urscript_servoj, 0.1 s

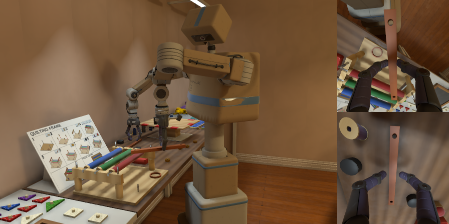R joints 80 64 -116 72 -54 6 -46, 338 -551 40, 0 0 -100, -83 56 0, 28, tips 0 -23 146, 0 22 146. L joints 104 12 -109 118 -69 4 102, 301 123 184, 0 0 -100, 4 100 0, 13, tips 0 14 145, 0 -15 146. Torso joints 586. Base. Camera 570 1243 548, -25 -95 -18, -96 26 -3
servoj([1.3921, 1.1227, -2.0269, 1.2522, -0.9442, 0.1055, -0.7970]) # right
rq_move(197) # right
set_thumb([0.000, -0.023, 0.146]) # right
set_index([0.000, 0.022, 0.146]) # right
servoj([1.8144, 0.2054, -1.9097, 2.0562, -1.2101, 0.0695, 1.7856]) # left
rq_move(229) # left
set_thumb([0.000, 0.014, 0.145]) # left
set_index([0.000, -0.015, 0.146]) # left
set_torso([0.586])
set_base([0.000, 0.000, 0.0000])

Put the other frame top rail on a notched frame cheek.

servoj([1.3361, 1.0830, -2.0302, 1.1979, -0.8998, 0.1164, -0.7960]) # right
set_index([0.000, 0.022, 0.147]) # right
rq_move(255) # left
set_thumb([0.000, -0.013, 0.130]) # left
set_index([0.000, 0.027, 0.117]) # left
set_base([0.000, 0.000, -0.0001])
